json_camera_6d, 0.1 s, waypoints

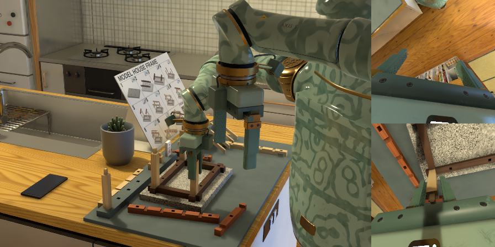R 26 133 1427, -1 94 35, 40 -31 86, 31. L 84 43 908, -1 94 34, 35 33 -88, 110. Base. Camera 732, 1 -94 -34
{"right": {"position": [0.026, 0.133, 1.427], "rotation": [-0.919, -0.145, 0.368, 0.395, -0.315, 0.863], "gripper": 0.031}, "left": {"position": [0.084, 0.043, 0.908], "rotation": [0.937, -0.114, 0.329, 0.348, 0.325, -0.879], "gripper": 0.110}, "base": [0.000, 0.000, 0.000]}

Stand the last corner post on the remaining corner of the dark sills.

{"right": {"position": [0.025, 0.130, 1.425], "rotation": [-0.919, -0.142, 0.368, 0.394, -0.313, 0.864], "gripper": 0.031}, "left": {"position": [0.084, 0.043, 0.907], "rotation": [0.937, -0.114, 0.329, 0.348, 0.325, -0.879], "gripper": 0.110}, "base": [0.000, 0.000, 0.000]}
